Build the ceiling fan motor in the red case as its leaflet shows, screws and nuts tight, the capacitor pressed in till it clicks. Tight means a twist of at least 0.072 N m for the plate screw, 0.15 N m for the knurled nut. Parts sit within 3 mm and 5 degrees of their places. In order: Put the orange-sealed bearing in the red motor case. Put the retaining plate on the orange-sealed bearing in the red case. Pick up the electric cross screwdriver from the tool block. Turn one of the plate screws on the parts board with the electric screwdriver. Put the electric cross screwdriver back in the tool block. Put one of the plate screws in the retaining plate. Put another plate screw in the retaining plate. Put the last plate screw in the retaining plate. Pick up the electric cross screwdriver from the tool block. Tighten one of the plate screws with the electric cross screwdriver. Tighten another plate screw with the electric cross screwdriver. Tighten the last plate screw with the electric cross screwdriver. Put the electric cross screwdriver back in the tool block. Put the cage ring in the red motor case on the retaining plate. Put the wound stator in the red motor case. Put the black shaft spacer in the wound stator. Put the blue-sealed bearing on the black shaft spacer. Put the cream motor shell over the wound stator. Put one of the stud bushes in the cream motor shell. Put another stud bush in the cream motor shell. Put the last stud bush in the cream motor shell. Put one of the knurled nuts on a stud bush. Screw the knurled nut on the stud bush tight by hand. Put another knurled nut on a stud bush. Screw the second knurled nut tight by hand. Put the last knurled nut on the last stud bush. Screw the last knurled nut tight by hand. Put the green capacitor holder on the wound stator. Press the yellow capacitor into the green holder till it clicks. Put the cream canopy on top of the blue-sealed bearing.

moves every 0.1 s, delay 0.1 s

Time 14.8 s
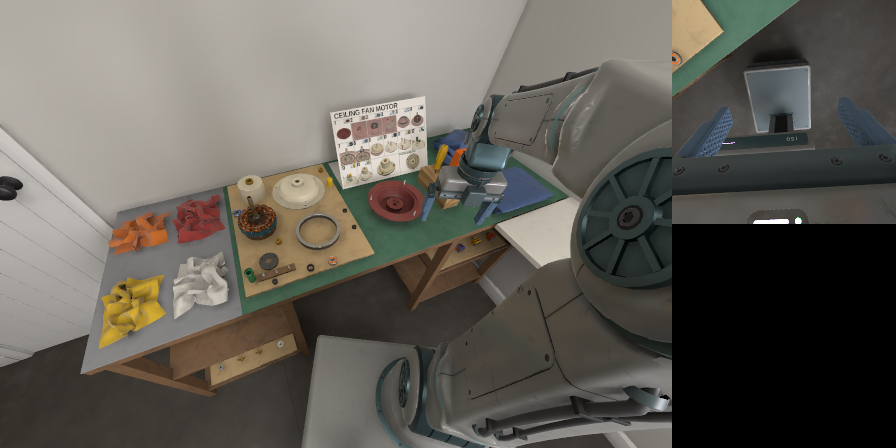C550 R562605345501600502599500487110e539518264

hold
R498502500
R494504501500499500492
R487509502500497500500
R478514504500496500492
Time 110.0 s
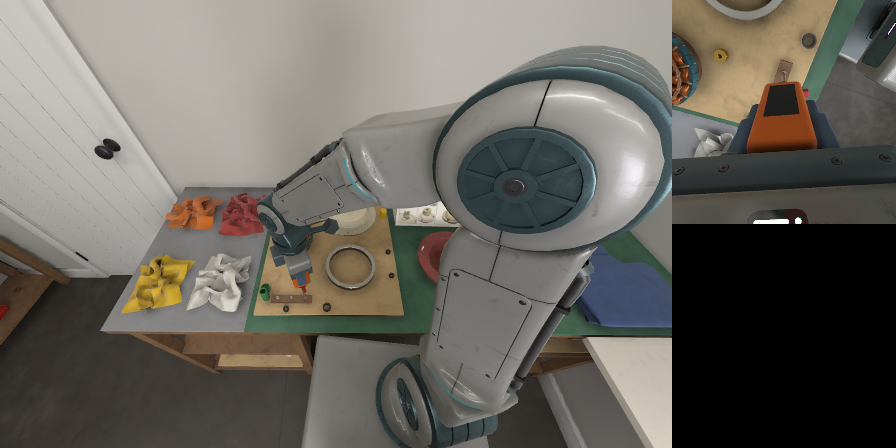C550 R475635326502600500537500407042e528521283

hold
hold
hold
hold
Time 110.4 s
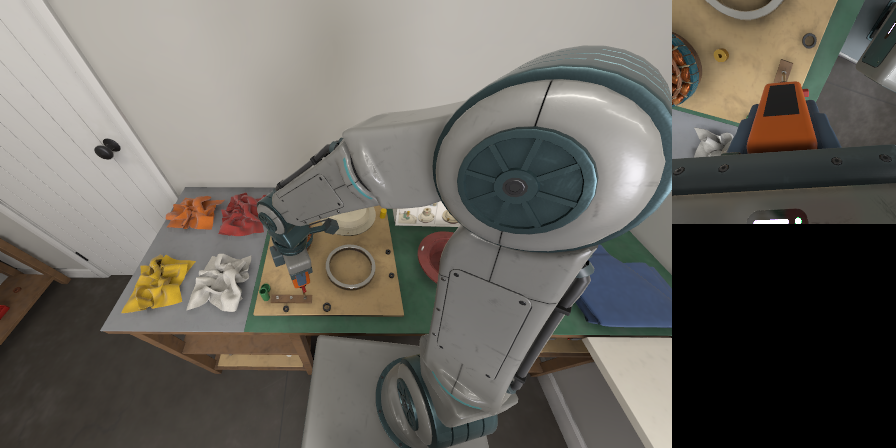C550 R475635326502600500537500407042e528521283

hold
R500500500
hold
R500500500
R500500500
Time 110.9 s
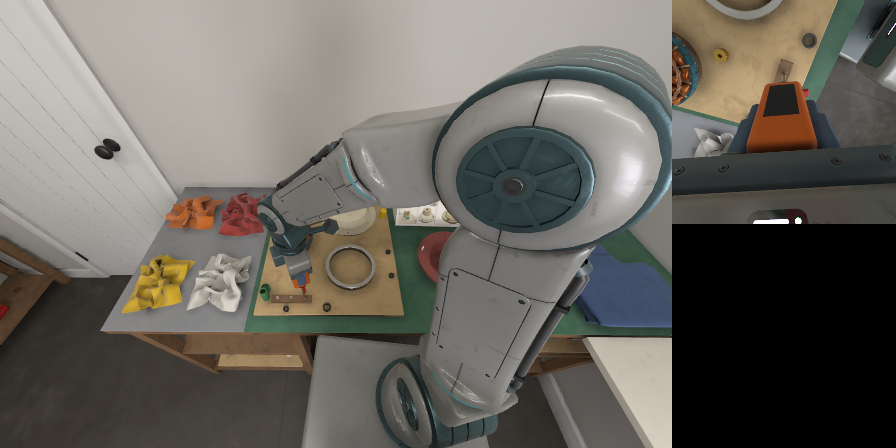C550 R475635326502600501537500407042e527521283

R500501500
hold
hold
hold
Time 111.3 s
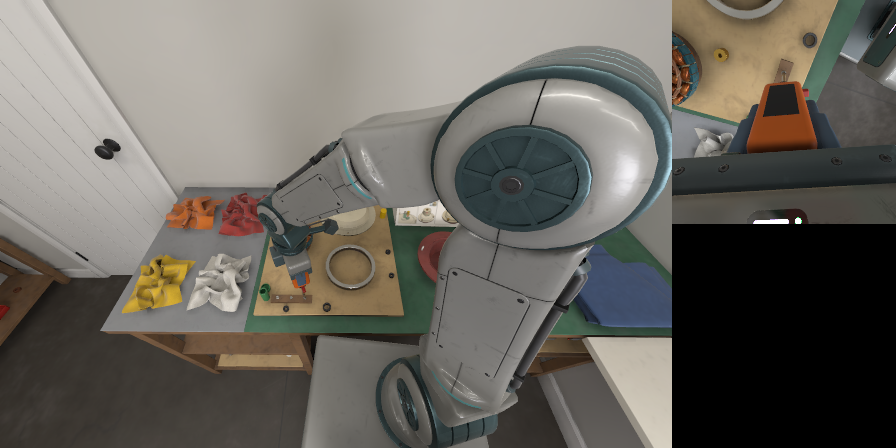C550 R475636326502600501537500407042e527521284

hold
R500500499
hold
hold
hold
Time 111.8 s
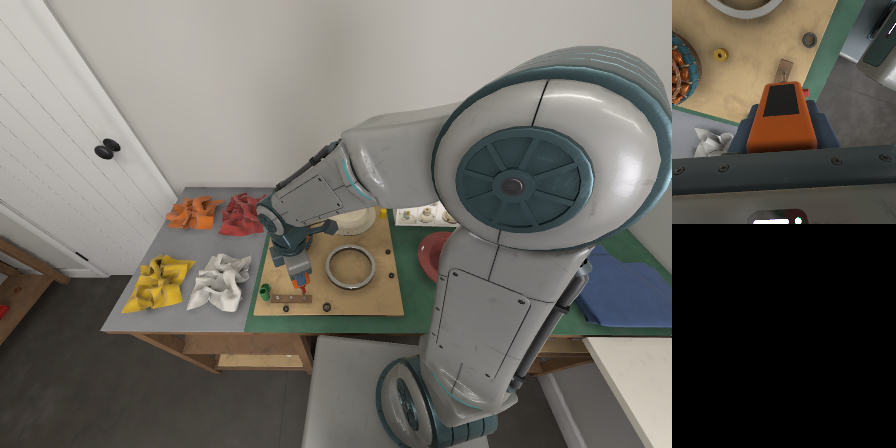C550 R475635326502600501537500407042e527521283

hold
hold
hold
R500499500
hold
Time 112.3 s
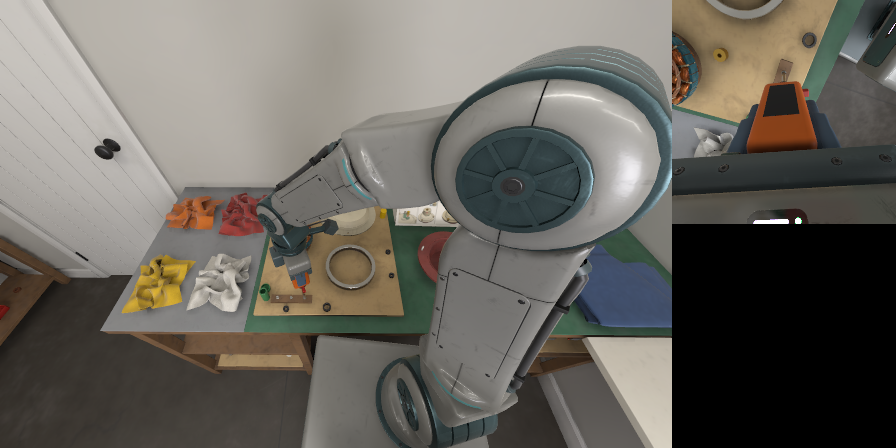C550 R475636325502600501537500407042e527521283

R500498500
R500497501
hold
hold
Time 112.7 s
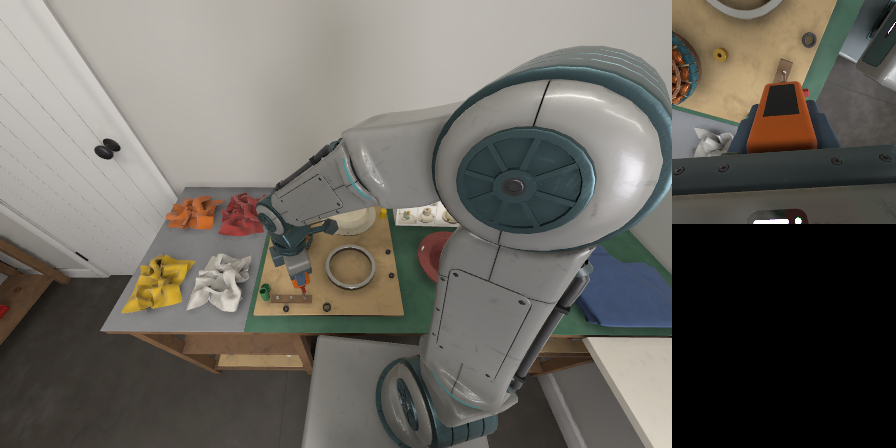C550 R475635326502600500537500407042e527521283

R500499501
hold
hold
hold
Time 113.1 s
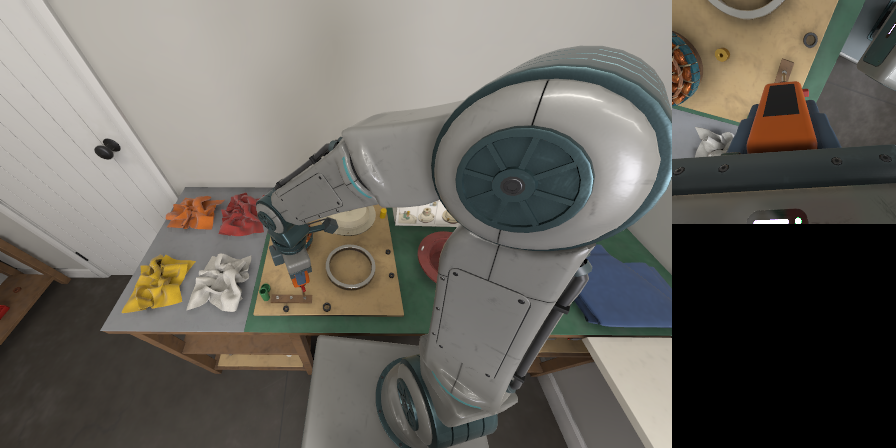C550 R475635326502600500537500407042e527521283

hold
hold
R501500500
R501501500
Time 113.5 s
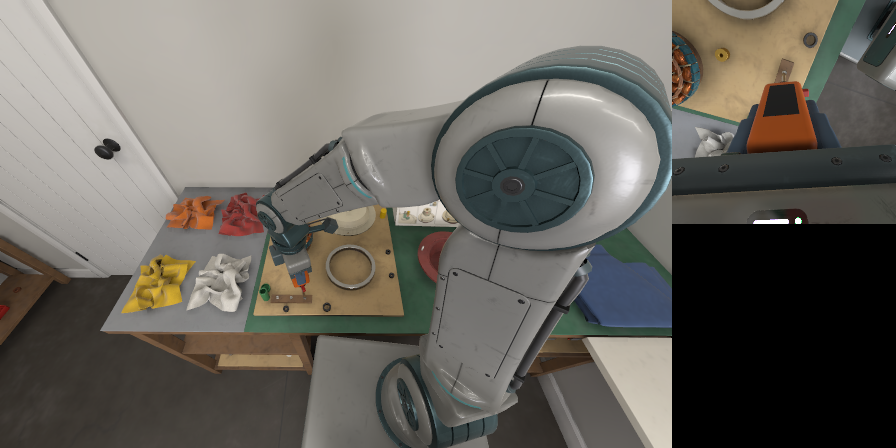C550 R475635326502600500537500407042e527521283

hold
R500500500
R500501500
hold
